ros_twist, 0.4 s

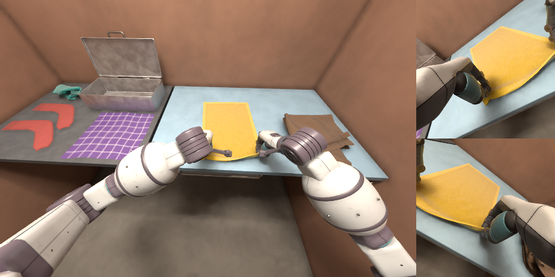R 585 -214 888, 6 0 -100, 100 6 6, 0, tips 22 52 151, 28 70 154, 6 64 151. L 579 31 887, 6 0 -100, -100 1 -6, 0, tips 20 -56 150, 31 -64 154, 6 -61 152. Base. Head 3 49. Camera 208 4 1406, 66 3 -75, 5 -100 0

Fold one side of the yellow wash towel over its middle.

right_twist: {linear: {x: 0.011, y: 0.000, z: 0.040}, angular: {x: 0.00, y: 0.02, z: 0.00}}
right_gripper: {position: 0.000}
right_thumb: {thumb_x: 0.000, thumb_y: 0.000, thumb_z: 0.000}
right_index: {index_x: 0.000, index_y: 0.000, index_z: 0.000}
right_middle: {middle_x: 0.000, middle_y: 0.000, middle_z: 0.000}
left_twist: {linear: {x: 0.010, y: 0.000, z: 0.036}, angular: {x: 0.00, y: 0.02, z: 0.00}}
left_gripper: {position: 0.000}
left_thumb: {thumb_x: 0.001, thumb_y: -0.003, thumb_z: -0.001}
left_index: {index_x: 0.000, index_y: 0.000, index_z: 0.000}
left_middle: {middle_x: 0.000, middle_y: 0.000, middle_z: 0.000}
cmd_vel: {linear: {x: 0.000, y: 0.000}, angular: {z: 0.000}}
head: {pan: 0.00, tilt: 0.00}
